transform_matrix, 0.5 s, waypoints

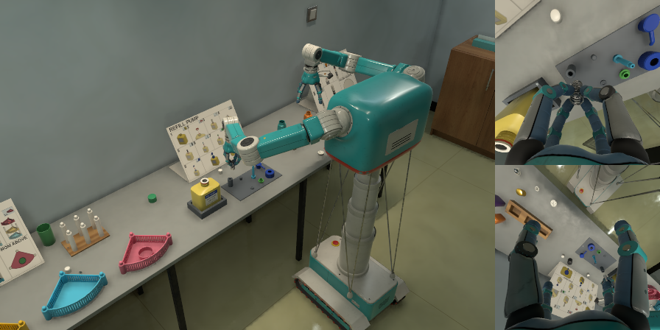R 349 63 422, 0 0 -100, 0 100 0, 126, tips 0 -73 123, 72 0 123, 0 72 123, -72 0 123. L 466 442 148, 0 1 -100, 35 -94 -1, 17, tips 0 14 123, 15 0 123, 0 -16 123, -15 0 123. Base. Camera -946 1393 1396, 65 -48 -60, -61 -79 -3
right matrix: -1.000 0.000 -0.002 0.349 0.000 1.000 -0.001 0.063 0.002 -0.001 -1.000 0.422; gripper: 0.126; thumb: 0.000 -0.073 0.123; index: 0.072 0.000 0.123; middle: 0.000 0.072 0.123; ring: -0.072 0.000 0.123
left matrix: 0.936 0.351 0.003 0.466 0.351 -0.936 0.007 0.442 0.005 -0.006 -1.000 0.148; gripper: 0.017; thumb: 0.000 0.014 0.123; index: 0.015 0.000 0.123; middle: 0.000 -0.016 0.123; ring: -0.015 0.000 0.123
base: 0.000 0.000 0.000

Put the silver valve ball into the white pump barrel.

right matrix: -1.000 0.000 -0.001 0.349 0.000 1.000 0.000 0.063 0.001 0.000 -1.000 0.421
left matrix: 0.936 0.351 0.002 0.478 0.351 -0.936 0.008 0.390 0.004 -0.007 -1.000 0.074; gripper: 0.002; thumb: 0.000 0.011 0.122; index: 0.011 0.000 0.121; middle: 0.000 -0.011 0.121; ring: -0.010 0.000 0.121
